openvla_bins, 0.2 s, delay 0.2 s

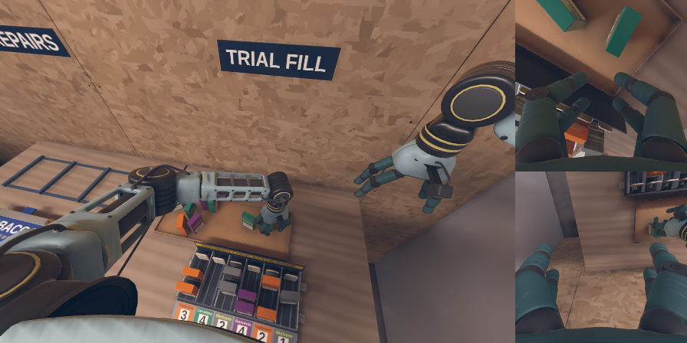R 288 47 414, 0 66 75, -95 -22 20, 112, tips 19 -66 131, 19 66 131, -19 66 131, -19 -66 131. L 51 197 689, -3 69 72, 94 -22 26, 30, tips 19 23 130, 19 -24 131, -19 -23 131, -19 24 131. Base. Head 17 49. Camera 785, 0 -66 -75

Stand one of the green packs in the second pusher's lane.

128 128 128 128 128 128 255 128 128 128 128 128 128 128 128 128 128 128 128 129 118 142 129 147 145 70 128 128 128 128 128 128 128 128 128 128 128 128 128 128 128 128 128
